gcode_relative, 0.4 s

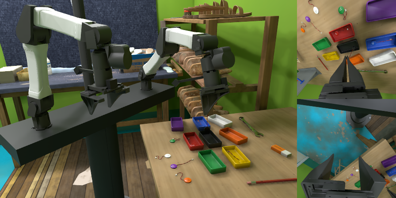R 312 -186 163, 1 1 -100, -1 100 1, 75. L 555 99 110, 29 -10 -95, -55 80 -25, 3. Camera 946 -594 449, -66 67 -34, 73 68 -5

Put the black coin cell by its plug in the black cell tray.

T2 G91 G1 X-2.4 Y0.8 Z-9.7 A0.0 B0.0 C0.2 S0.0
